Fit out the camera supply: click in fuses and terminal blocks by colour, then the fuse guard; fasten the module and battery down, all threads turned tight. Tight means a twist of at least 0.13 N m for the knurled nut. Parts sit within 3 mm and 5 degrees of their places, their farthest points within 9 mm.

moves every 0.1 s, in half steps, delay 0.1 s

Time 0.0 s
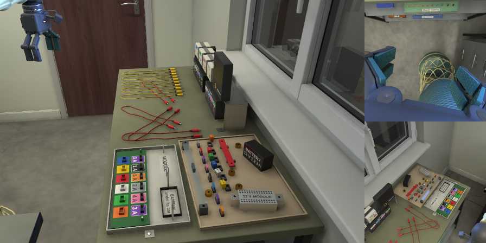C531 R379584503500600499482499402112e366537385

hold
B503500500
B512500500
B524500500
B535500500
B545500500
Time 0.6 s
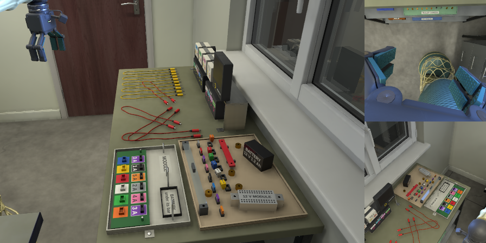C531 R386584502500600499482499402112e371537384

B553500500
B560500500
B564500500
B566500499
B565500499
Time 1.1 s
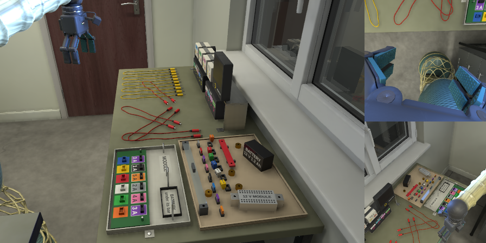C531 R417584497500600499482499402112e400537379

B562500500
B557500500
B549500500
B540500500
B530500500
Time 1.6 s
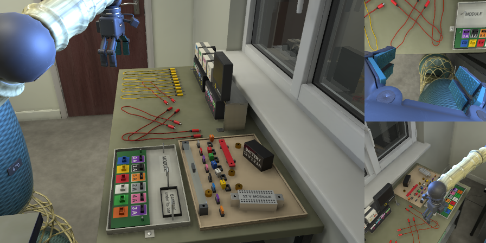C531 R447585491500600500482499402112e431537373

B518500500
hold
hold
hold
hold
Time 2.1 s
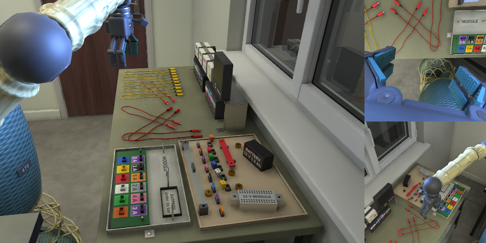C531 R452584490500600499482499402112e439537371

hold
hold
R500498500
R500490500e500488500
R500474500e500472500
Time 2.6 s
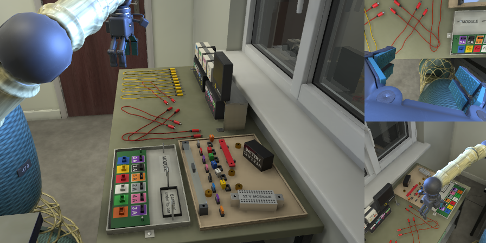C531 R453584490500600499482499402112e439537371

R498458500e500460500
R500448500e498456500
R500450500e498456500
R500456500e500458500
R498458500e500458500
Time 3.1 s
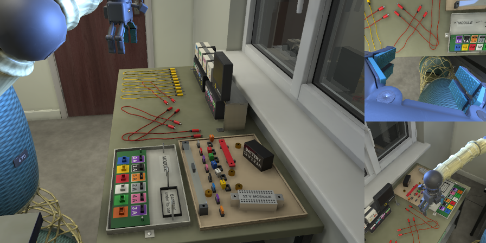C531 R453572490500600500482500402112e439527371

R500458500e500458500
R500460500e500458500
R500468500e502460500
R500482500e504474499
hold
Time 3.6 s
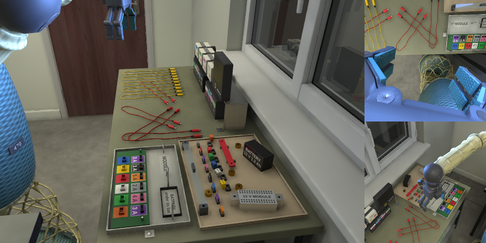C531 R453562490500600499482499402112e439515371

hold
hold
hold
hold
R500502500
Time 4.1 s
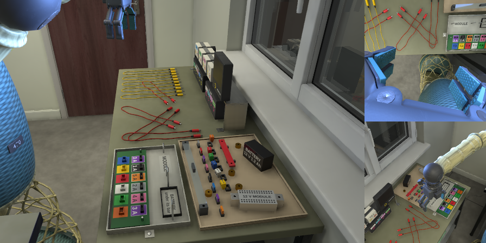C531 R453562490500600499482499402112e439514371

R503504493500498500500e495494495
R507510483498496498500e488486488
R511514472495492497500e480478481
R515520459493490497500e473470474
R519526448493488497500e465464465
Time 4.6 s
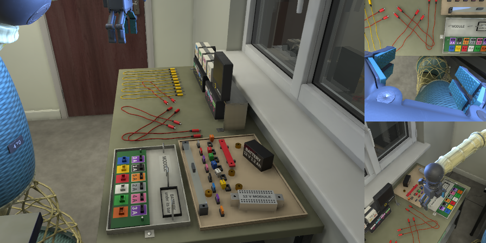C531 R455565485501600497486497401112e437512369

R523530435493486497500e459460461
R527532420494486499500e449456454
R528530408492484499500e441452452
R529530397492484499500e436452448
R525528388494484501500e429452443
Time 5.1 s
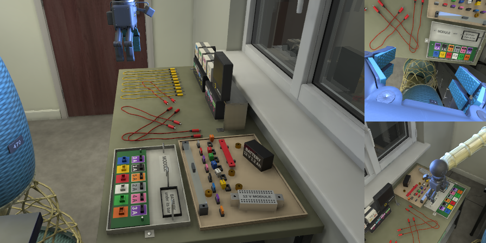C531 R461574464503600491500491400112e425501357

R522526380496484503500e423454443
R517524375498486502500e419458441
R510522374498486502500e417462444
R504520375500488502500e417466446
R498518383503488504500e418470448
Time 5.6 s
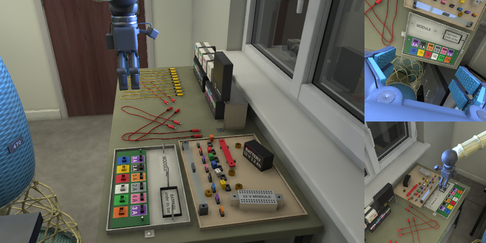C531 R465581431502599490514490402112e404490341

R493516390505488503500e422476451
R489514400504490501500e427482456
R485512413506492501500e435486463
R483512428506494501500e442490470
R486510442504494501500e453492476
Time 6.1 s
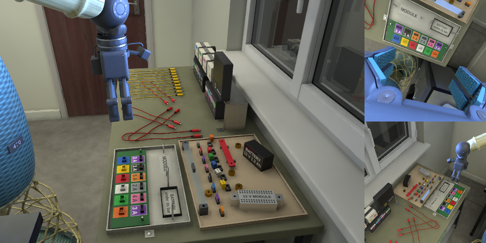C531 R462585404500600497524497403112e384484328

R488508457504494501500e464494482
R493506471e476496488
R495502485e487498496
R497500496e496498501
Re498498502
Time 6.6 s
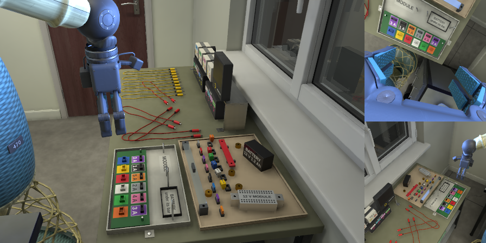C531 R460587395500600500527500404112e375483323

R500500502500500500500
hold
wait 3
R500500502
hold
hold
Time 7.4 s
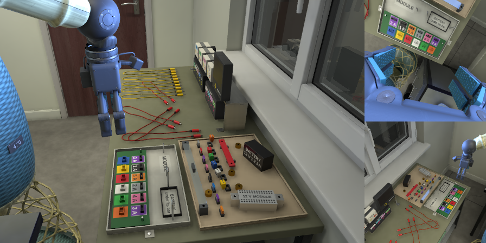C531 R460587395500600500527500404112e375483323

R504500501500498500500
R522500500500492500500e529518483
R547502502500482500500e556536470
R577506501500472500500
R596506501500464500500
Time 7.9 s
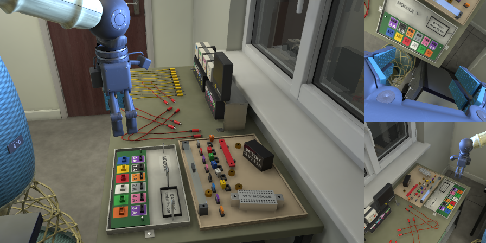C531 R467587395500600500536500407112e382487320

R602504504500462500500e584542503
R600504505500462498500e585550499
R578504503500470498500e579566476
R551504501500480498500e566576458
R536502500500486498500e559582453
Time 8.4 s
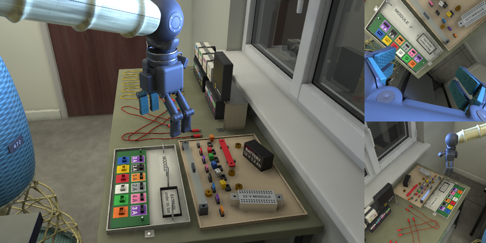C531 R491589396499600500563500422112e404501317

R533500502500488498500e561588453
R535504502500488500500e565600454
R535504500500486500500e568612460
R531504501500488500500e562612469
R523502504500490500500e553600478
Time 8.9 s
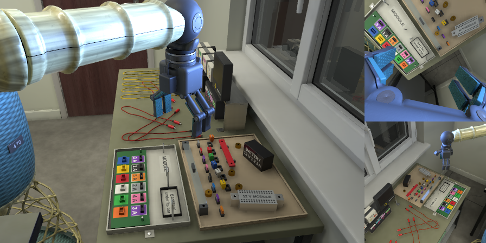C531 R501589396500600500573500431112e422527305

R519502503500492500500e548596485
R519502503500492500500e551606491
R518502501500494500500e555618498
R519502503500494500500e557624510
R515502505500492500500e557630522
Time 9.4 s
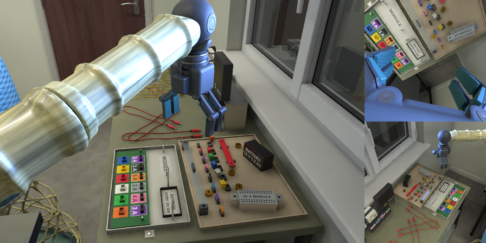C531 R506589396500600500577500436112e436555301

R513504504e555636533
R510504498e540610530
Re519556517
hold
hold
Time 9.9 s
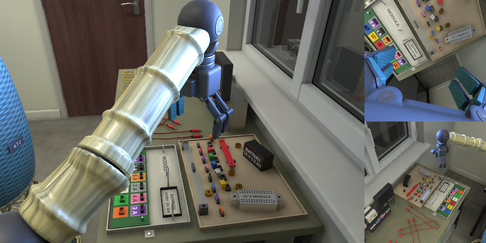C531 R509590395500600500579500439112e447584307

hold
hold
hold
hold
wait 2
R503500504500502500500
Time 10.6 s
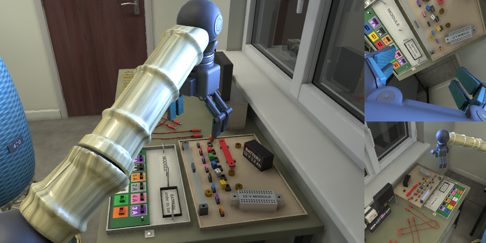C531 R509590396500600500579500439112e447584307

R511502506499504496500
R520504511501508492500
R527502514500512488500e501486504
R536502518501516484500e501480506
R544502521500518480500e501476508
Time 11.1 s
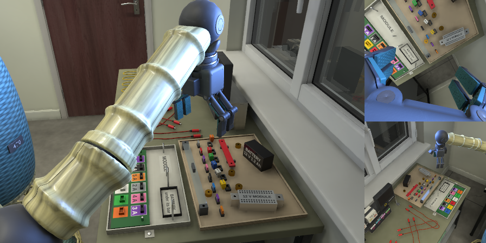C531 R514590398507600500574495433112e447582308

R553502523502522475500e502472510
R561498526503524469500e502472510
R570494526504524465500e502470512
R576490525506524462500e500468510
R584484526507524458500e500464514
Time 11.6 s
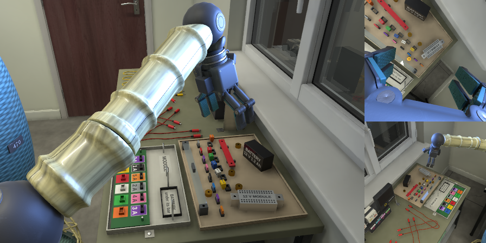C531 R530590405532595498555479419112e448575311

R588474527508524454500e501460518
R590466529509520450500e499456516
R588458529511516447500e497454517
R586450529513512445500e495452517
R583440534512506443500e493450517
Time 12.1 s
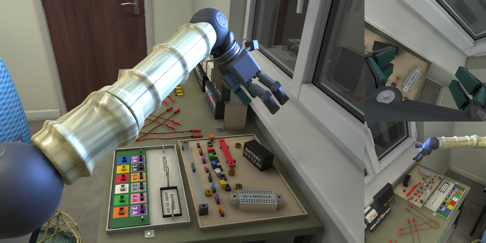C531 R554582412568573495527469409112e449564317

R578432537512498443500e493448519
R568430541511492445500e491448520
R557428547509486448500e489448520
R546430553508478452500e487446521
R534434557506472456500e485446521
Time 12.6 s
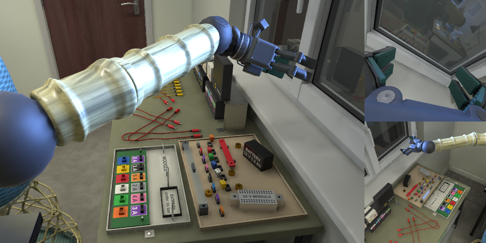C531 R573565423594533505516468407112e447550323

R521442559501468461500e483446521
R511454561496464468500e481446522
R502468557494460477500e479446522
R493484552489460484500e478448522
R487500543484462491500e478450522
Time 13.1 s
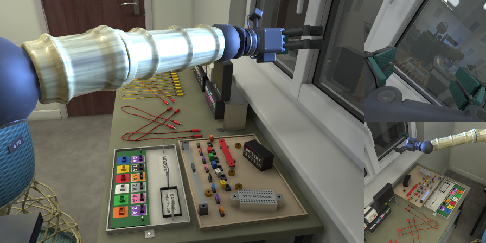C531 R577553438593507535535460415112e443535330

R486514533480464500500e478450522
R483526519475466506500e476450523
R482534503472472511500e476452523
R483542487470478515500e474454523
R485546474469484518500
